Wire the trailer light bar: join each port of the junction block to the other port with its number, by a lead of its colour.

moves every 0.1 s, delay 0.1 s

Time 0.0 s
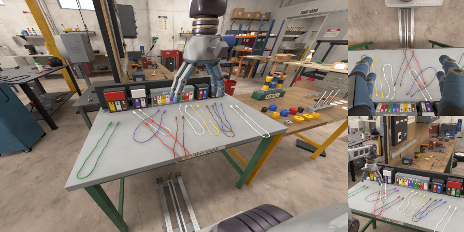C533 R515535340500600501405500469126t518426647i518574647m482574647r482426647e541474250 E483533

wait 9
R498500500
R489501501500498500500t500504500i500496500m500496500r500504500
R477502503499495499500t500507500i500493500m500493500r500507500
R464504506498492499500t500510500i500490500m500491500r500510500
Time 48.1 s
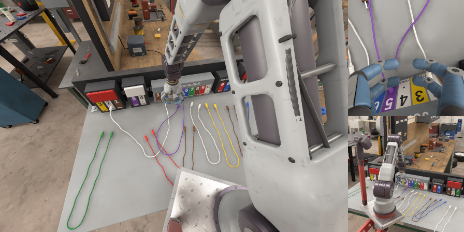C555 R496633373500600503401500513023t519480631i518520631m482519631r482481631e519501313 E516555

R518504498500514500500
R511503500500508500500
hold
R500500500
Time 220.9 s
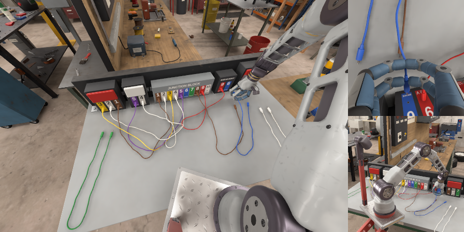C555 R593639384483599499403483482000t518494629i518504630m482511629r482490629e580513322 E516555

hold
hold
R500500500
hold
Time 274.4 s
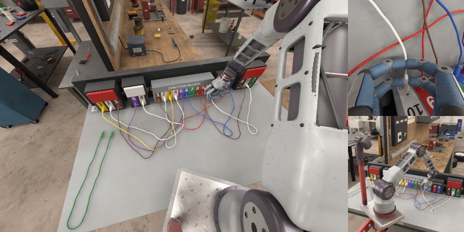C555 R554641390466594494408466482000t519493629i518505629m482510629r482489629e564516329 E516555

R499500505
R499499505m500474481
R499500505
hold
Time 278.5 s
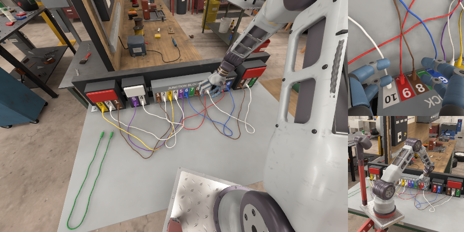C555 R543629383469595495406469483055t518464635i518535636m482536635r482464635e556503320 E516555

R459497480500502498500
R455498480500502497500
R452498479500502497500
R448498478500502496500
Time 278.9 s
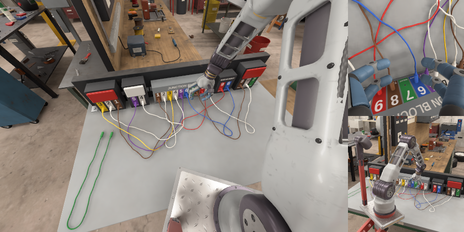C555 R525628375473596496405473486055t518464635i518535636m482536635r482464635e545498315 E516555

R446498478500502497500
R445499479500502497500
R445499479501502496500
R444499480501502496500
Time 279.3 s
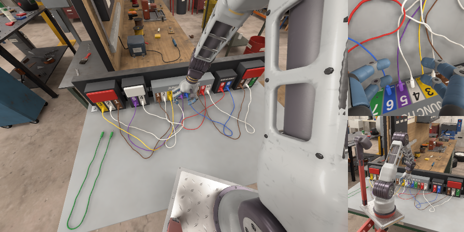C555 R503628366478598498403478489055t518464635i518535636m482536635r482464635e531494310 E516555

R444500479500502496500
R444500480500503497500
R444500480501502497500
R444500480501502497500
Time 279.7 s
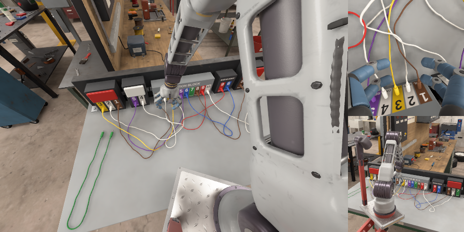C555 R480628358484599499402484492055t518464635i518535636m482536635r482464635e517494304 E516555

R445501480500502496500
R445501480500502496500
R444501480500502497500
R444502479501503497500
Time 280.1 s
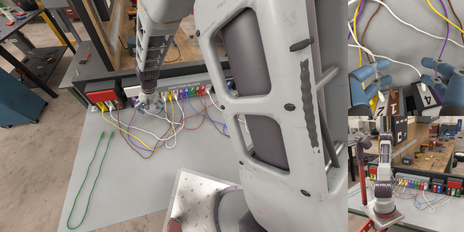C555 R458628349489599500401489495055t518464635i518535636m482536635r482464635e503497299 E516555

R445505479501503497500
R445507479500502497500
R446508479500502497500
R446508480500502496500
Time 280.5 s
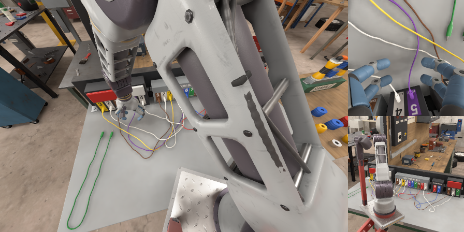C555 R438630342493600501400493498055t518464635i518535636m482536635r482464635e493501296 E516555

R449509480501502497500
R455509482501502497500
R462507484500502498500
R470506489500501498500
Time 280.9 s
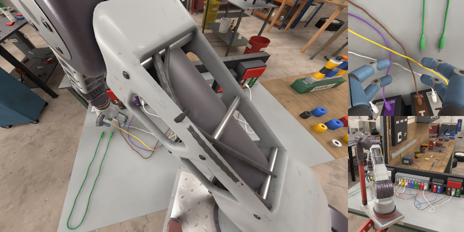C555 R417634333499600502400499502055t518464635i518535636m482536635r482464635e477511291 E516555

R479504492500501499500
R489502496
R496500498
hold
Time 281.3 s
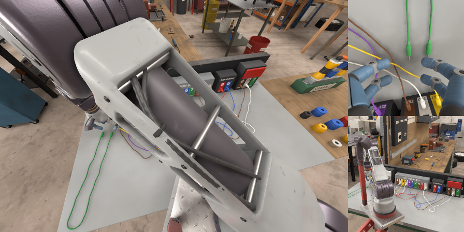C555 R411634331500600502400500503055t518464635i518535636m482536635r482464635e473515289 E516555

hold
Rt500507506i500493504m500493504r500507504
Rt500512507
Rt500514505i500493504m500493504r500507504
Rt500517501i500493503m500493503r500507503
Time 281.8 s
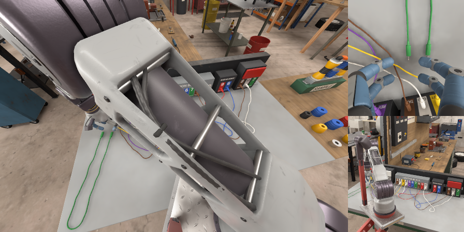C555 R411635331500600502400500502038t518475642i518530640m482530639r482470639e473515289 E516555

Ri500493503m500493503r500507503
Rt500506500i500492503m500492503r500507503
Rt500498503i500492503m500492503r500508503
Rt500494504m500492502r500508502
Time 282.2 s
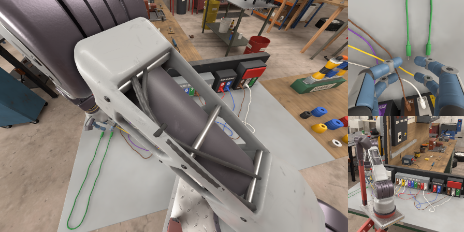C555 R411635331500600502400500502020t518485643i518521644m482522643r482478643e473515289 E516555

Rt500495504i500498503m500492502r500508502
Rm500493502r500508502
Rr500505502
hold
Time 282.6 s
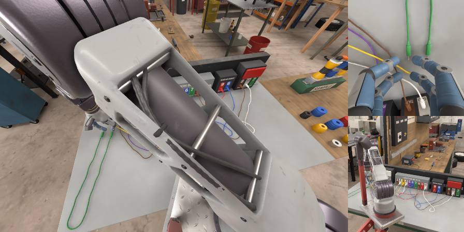C555 R411635331500600502400500502023t518480647i518520647m482514646r482486646e473515289 E516555

hold
R499503491499499500500
R498505482498499500500
R497506476497499500500
R497507477497499500500
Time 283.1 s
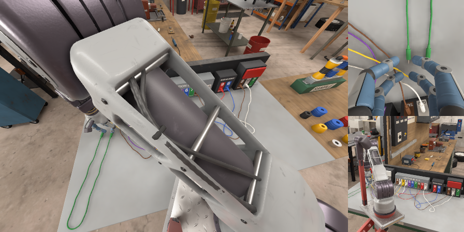C555 R411636326500600500400500502023t518480647i518520647m482513646r482487647e472514287 E516555

R498510480497499500500
R499513485
R499515491498500500500
R499516495
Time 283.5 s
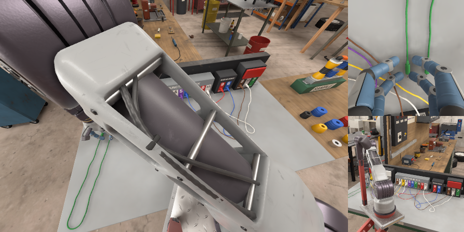C555 R410640319500600497400500500023t518480647i518520647m482513646r482487647e470516286 E516555

R500514499
R500511499
R500509500
R500507500m500500501
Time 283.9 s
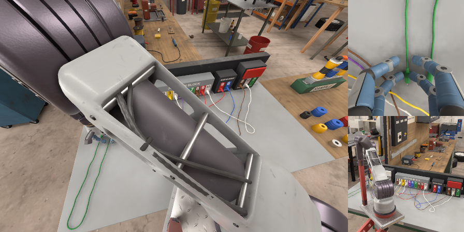C555 R410645318500600496400500501023t518480647i518520647m482513646r482487647e469518287 E516555

hold
Rm500501501r500499500
R501503500
Rm500502502r500499501
Rm500503502
R501503500499500500500t500521495i500485495m500483492r500517492
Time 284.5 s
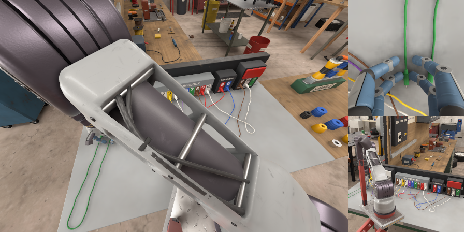C555 R409646318500600497400500500023t518480647i518520647m482512646r482487646e468519287 E516555

Rt500523494i500483494
Ri500484495r500515493
Rt500507497i500488496m500485494r500514494
hold
Ri500489495
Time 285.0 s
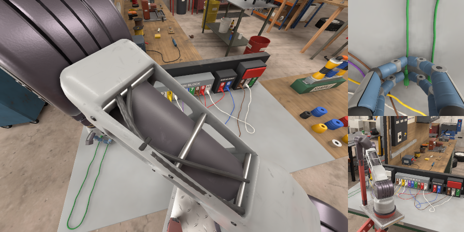C555 R409646318500600496400500500000t518496644i518508644m482511645r482489645e469519287 E516555

Rm500486494
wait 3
R503497502
R506491505
R508483508
R510478510
